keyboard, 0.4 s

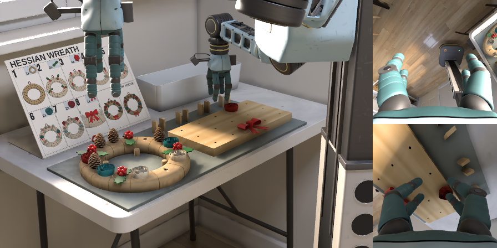R 94 647 1858, -1 100 0, -18 0 98, 45, tips 19 -31 131, 19 31 131, -19 31 131, -19 -31 131. L -136 311 986, 0 100 0, -5 0 100, 112, tips 19 66 131, 19 -66 131, -19 -66 131, -19 66 131. Base. Camera 754, 0 37 93, 100 1 0

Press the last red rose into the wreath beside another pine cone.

R> d27 f5 w27 e10
